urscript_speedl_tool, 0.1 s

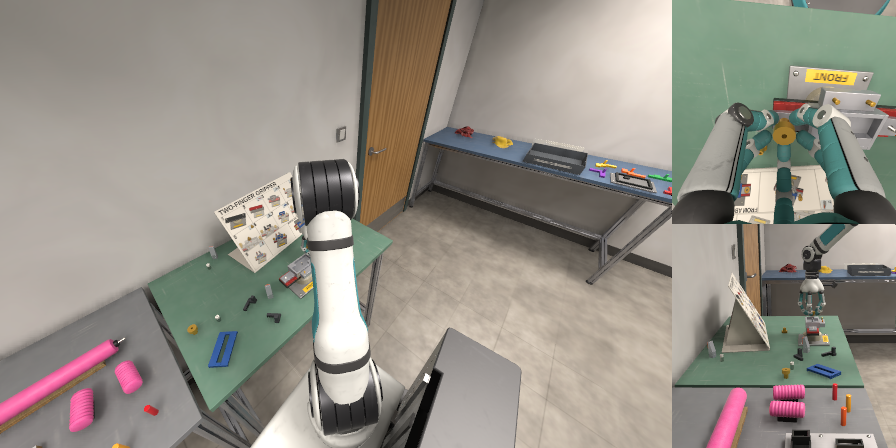R -80 661 652, 0 100 -1, -100 0 5, 32, tips 0 -24 146, 23 -7 146, 14 19 146, -14 19 146, -23 -8 146. Base. Camera 771, 0 63 78, 100 0 0

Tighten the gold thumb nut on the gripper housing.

speedl(in_tool([-0.001, 0.007, -0.001, 0.01, 0.01, -1.77]), a=5)
rq_move(204)
set_thumb([0.000, 0.000, 0.000])
set_index([0.000, 0.000, 0.000])
set_middle([0.000, 0.000, 0.000])
set_ring([0.000, 0.000, 0.000])
set_little([0.000, 0.000, 0.000])
set_base([0.000, 0.000, 0.00])
